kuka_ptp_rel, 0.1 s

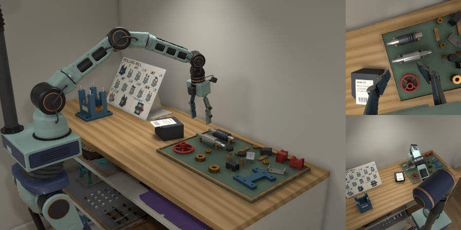R joints 4 53 -23 63 23 61 -28, 677 -166 143, 12 0 -99, 1 -100 0, 88. Torso joints 422. Base. Camera -527 -1440 830, 59 72 -36, 77 -63 -1

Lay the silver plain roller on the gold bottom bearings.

PTP_REL {A1 1.13, A2 1.19, A3 0.16, A4 -2.04, A5 0.07, A6 0.78, A7 -0.39}
